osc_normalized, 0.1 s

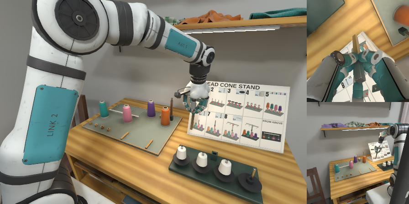R 603 -198 180, 20 5 -98, 98 0 20, 10, tips 0 -12 147, 12 -4 147, 7 11 147, -8 11 146, -11 -3 147. Base. Camera 11 -301 490, 80 43 -42, 46 -89 -3

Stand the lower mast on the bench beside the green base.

[-0.015, -0.138, -0.037, -0.012, 0.007, 0.002, 1.00, 0.000, 0.000, 0.000, 0.000, 0.000, 0.000, 0.000, 0.000, 0.000, 0.000, 0.000, 0.000, 0.000, 0.000, 0.000, 0.000, 0.000, 0.000]
